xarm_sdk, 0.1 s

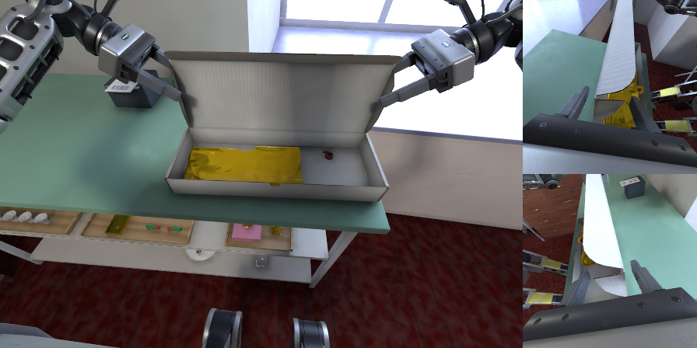R 540 -184 181, -4 82 -57, 100 5 0, 73. L 518 215 182, 4 -82 -58, -100 -4 0, 72. Base. Camera 116 8 404, 63 7 -77, 10 -99 0
right.set_servo_cartesian([540.0, -183.8, 180.6, 179.6, -55.0, 93.4])
right.set_gripper_position(560)
left.set_servo_cartesian([518.4, 214.9, 181.9, -179.6, -54.9, -87.9])
left.set_gripper_position(559)
base.move(0.0, 0.0, 0.0)

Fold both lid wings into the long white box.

right.set_servo_cartesian([533.7, -195.7, 182.4, 179.7, -55.1, 93.3])
left.set_servo_cartesian([510.5, 225.8, 183.8, -179.7, -54.9, -87.4])
